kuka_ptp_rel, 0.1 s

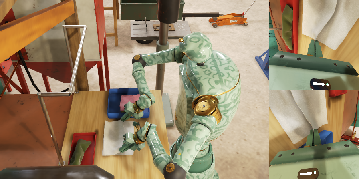R joints 83 12 -105 112 65 -110 52, 464 0 44, 66 1 -75, 75 0 66, 2. L joints 69 57 -91 131 46 -89 22, 464 219 44, 66 0 -75, -75 0 -66, 2. Torso joints 330. Base. Camera 403 1072 1235, 0 -75 -66, -100 1 0

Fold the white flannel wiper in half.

R: PTP_REL {A1 0.01, A2 -0.01, A3 -0.01, A4 0.08, A5 0.04, A6 -0.10, A7 0.10}
R: GRIP(0.0)
L: PTP_REL {A1 -0.06, A2 0.08, A3 -0.02, A4 0.18, A5 -0.21, A6 -0.07, A7 0.10}
L: GRIP(0.0)
